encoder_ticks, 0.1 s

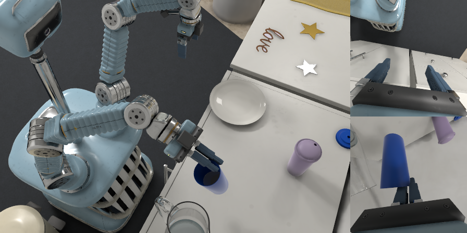R joints -56 18 -28 61 -48 50 51, 620 -112 241, 95 -7 -31, 15 96 22, 10. L joints -16 -6 -9 71 -23 115 -3, 335 353 92, 0 0 -100, 0 100 0, 94. Torso joints 237. Camera 689 -486 1032, -23 48 -84, 90 44 1
1415,2258,1734,2742,1498,2613,2629,10,1867,1982,1949,2858,1785,3360,2018,94,237

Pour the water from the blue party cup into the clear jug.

1418,2256,1717,2737,1490,2598,2694,8,1867,1982,1949,2858,1785,3360,2018,94,237
